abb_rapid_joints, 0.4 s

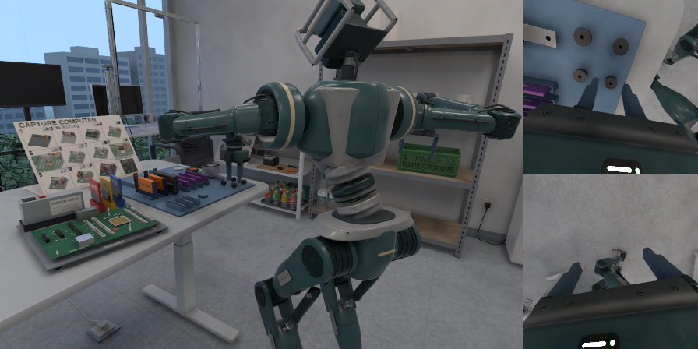R joints 95 135 -82 131 -85 99 -118, 140 -498 167, 1 1 -100, -91 -42 -1, 110. L joints 77 49 -88 111 79 -85 2, 422 192 51, 1 0 -100, -87 -50 0, 42. Torso joints 309. Base. Camera -676 610 413, 86 -42 -28, -44 -90 3
T_ROB_R: MoveAbsJ [94.6,135.1,-82.5,131.4,-84.8,99.5,-118.3], vmax, fine, tool0;
T_ROB_R: g_MoveTo 110.0;
T_ROB_L: MoveAbsJ [77.2,48.5,-88.3,110.7,79.0,-85.3,2.2], vmax, fine, tool0;
T_ROB_L: g_MoveTo 41.6;
Set_torso [309.3];
Set_base [0.0,0.0,0.0];

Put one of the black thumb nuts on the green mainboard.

T_ROB_L: MoveAbsJ [75.1,48.4,-89.3,109.9,76.8,-83.3,1.8], vmax, fine, tool0;
